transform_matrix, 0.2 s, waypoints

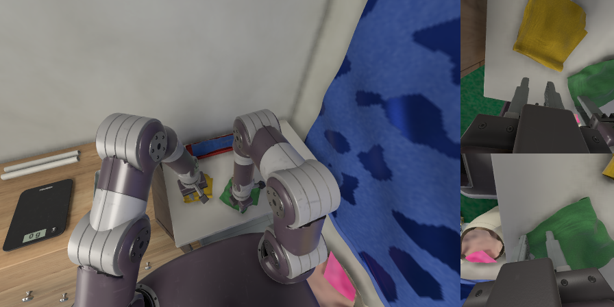R 315 -180 25, 2 0 -100, 97 22 2, 31. L 386 -19 110, 5 -3 -100, 8 -100 3, 30. Base. Head -20 52. Camera 13 -27 826, 58 -21 -79, -34 -94 0
right matrix: -0.221 0.975 0.024 0.315 0.975 0.221 0.004 -0.180 -0.001 0.025 -1.000 0.025; gripper: 0.031
left matrix: 0.996 0.078 0.048 0.386 0.079 -0.997 -0.026 -0.019 0.046 0.029 -0.999 0.110; gripper: 0.030
base: 0.000 0.000 0.000
head: -0.350 0.908

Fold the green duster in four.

right matrix: -0.226 0.974 0.027 0.315 0.974 0.226 0.006 -0.180 -0.001 0.028 -1.000 0.016
left matrix: 0.996 0.075 0.050 0.387 0.076 -0.997 -0.026 -0.019 0.048 0.029 -0.998 0.110
base: 0.001 -0.001 0.001
